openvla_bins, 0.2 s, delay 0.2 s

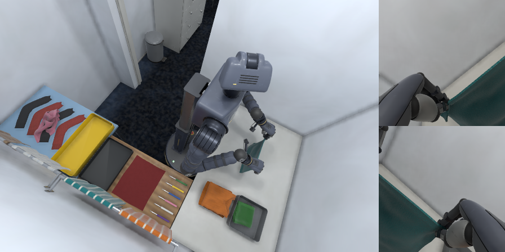R 423 258 1082, 20 46 87, 93 18 -31, 0, tips 15 43 124, 22 51 126, 6 50 125, -12 47 122, -27 49 109. L 525 77 1160, 16 53 83, -83 -38 40, 0, tips 15 -44 124, 23 -53 126, 5 -42 123, -13 -47 122, -28 -49 109. Base. Camera 2085, 12 -37 -92

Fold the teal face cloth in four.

139 140 134 128 126 131 0 128 128 128 128 128 128 128 128 128 128 128 128 128 128 128 139 139 134 130 126 129 0 128 128 128 128 128 128 128 128 128 128 128 128 128 128 128 128 128 128
